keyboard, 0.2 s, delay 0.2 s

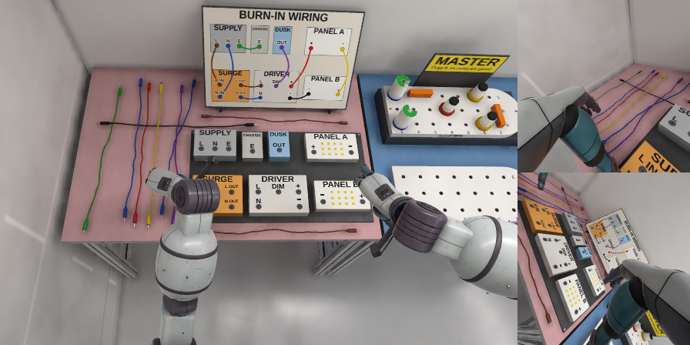R 377 944 360, 34 92 18, -46 0 89, 119, tips 21 -14 152, 33 129 154, 9 130 155. L -168 1058 429, 7 97 23, 95 0 -31, 85, tips 21 14 152, 22 -129 153, 8 -54 93. Base. Camera 1201, 7 91 41, 100 -7 0

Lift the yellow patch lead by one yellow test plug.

L> x1 B 33 -18 6.1
